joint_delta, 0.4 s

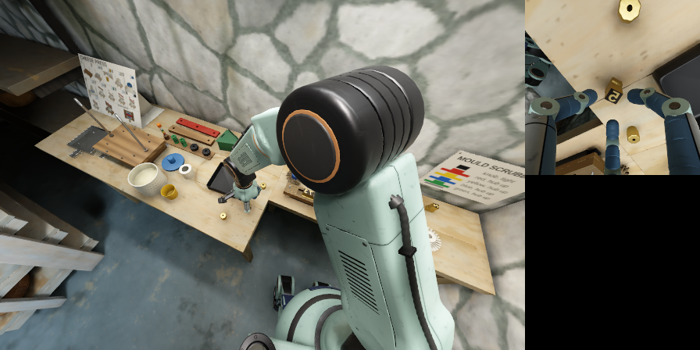R joints -44 33 110 -11 32 39, 320 328 68, 0 -1 -100, 97 24 0, 44, tips 0 -30 146, 26 15 147, -26 15 146. Torso joints 281. Base. Camera 41 222 717, 53 9 -84, 16 -99 0

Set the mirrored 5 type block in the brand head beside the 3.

R496510496502495486500t500500500i500500500m500500500 B500500500
